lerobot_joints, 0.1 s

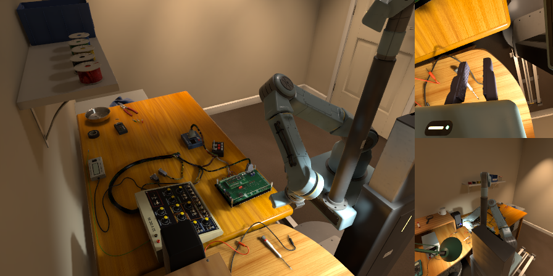R joints -64 57 70 120 -94 101 -33, -18 382 131, 40 -13 -91, -15 -99 7, 24. Torso joints 479. Camera -519 902 896, 74 -33 -58, -42 -91 -2
{"j1.pos": -64.1, "j2.pos": 57.0, "j3.pos": 69.9, "j4.pos": 119.5, "j5.pos": -94.4, "j6.pos": 100.6, "j7.pos": -33.4, "grip.pos": 34, "t1.pos": 479.3}

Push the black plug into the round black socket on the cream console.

{"j1.pos": -75.1, "j2.pos": 58.7, "j3.pos": 64.1, "j4.pos": 114.0, "j5.pos": -96.3, "j6.pos": 107.8, "j7.pos": -32.8, "grip.pos": 30, "t1.pos": 479.1}
